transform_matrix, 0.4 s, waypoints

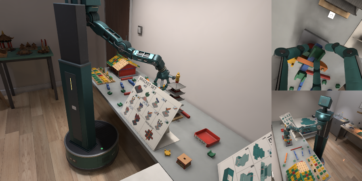R 171 -596 131, -1 0 -100, -79 62 1, 46, tips 0 -30 152, 28 16 153, -27 16 153. Base. Camera -997 -1025 729, 78 43 -45, 51 -86 5
matrix: -0.615 -0.788 -0.013 0.171 -0.788 0.615 0.003 -0.596 0.006 0.012 -1.000 0.131; gripper: 0.046; thumb: 0.000 -0.030 0.152; index: 0.028 0.016 0.153; middle: -0.027 0.016 0.153
base: 0.000 0.000 0.000

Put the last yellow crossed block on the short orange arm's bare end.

matrix: -0.615 -0.788 -0.013 0.171 -0.788 0.615 0.003 -0.596 0.006 0.012 -1.000 0.142; gripper: 0.051; thumb: 0.000 -0.033 0.152; index: 0.029 0.017 0.153; middle: -0.028 0.017 0.153
